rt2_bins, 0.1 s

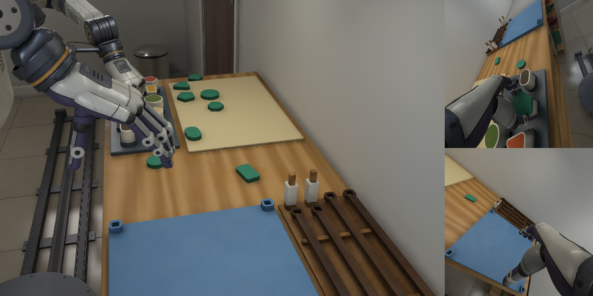R 369 -414 273, 0 0 -100, 100 0 0, 96, tips 15 -12 123, 21 106 124, 4 106 125, -13 107 122, -28 104 102. L 372 168 62, 1 -1 -100, -49 87 -1, 49, tips 16 -14 124, 24 -78 124, 6 -78 124, -10 -43 56, -22 -42 51. Base. Camera 397 -931 582, 18 84 -51, 98 -21 -1

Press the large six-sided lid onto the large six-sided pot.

0 128 128 128 128 128 128 0 128 128 128 128 128 128 128 128 128 128 128 128 128 128 128 127 128 131 128 128 128 164 128 136 133 128 124 130 128 124 130 128 128 128 128 128 128 128 128 128
